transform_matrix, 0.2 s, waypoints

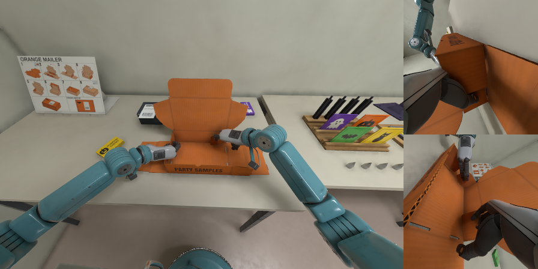R 561 -62 42, 39 5 -92, 37 91 21, 45, tips 14 6 122, 15 88 122, 6 44 75. L 536 166 40, 86 1 -51, -1 100 -1, 0, tips 15 -39 124, 20 -51 125, 5 -52 125. Base. Head 5 47. Camera 180 7 502, 68 6 -73, 9 -100 0
right matrix: -0.844 0.370 0.389 0.561 0.421 0.906 0.051 -0.062 -0.334 0.207 -0.920 0.042; gripper: 0.045; thumb: 0.014 0.006 0.122; index: 0.015 0.088 0.122; middle: 0.006 0.044 0.075
left matrix: -0.506 -0.014 0.863 0.536 -0.012 1.000 0.010 0.166 -0.863 -0.005 -0.506 0.040; gripper: 0.000; thumb: 0.015 -0.039 0.124; index: 0.020 -0.051 0.125; middle: 0.005 -0.052 0.125
base: 0.000 0.000 0.000
head: 0.086 0.819

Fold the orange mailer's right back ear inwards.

right matrix: -0.838 0.356 0.414 0.581 0.408 0.912 0.041 -0.054 -0.363 0.203 -0.909 0.041; middle: 0.007 0.043 0.074
left matrix: -0.473 -0.015 0.881 0.536 -0.006 1.000 0.014 0.168 -0.881 0.002 -0.473 0.030; thumb: 0.018 -0.059 0.116; index: 0.020 -0.037 0.119; middle: 0.005 -0.046 0.122
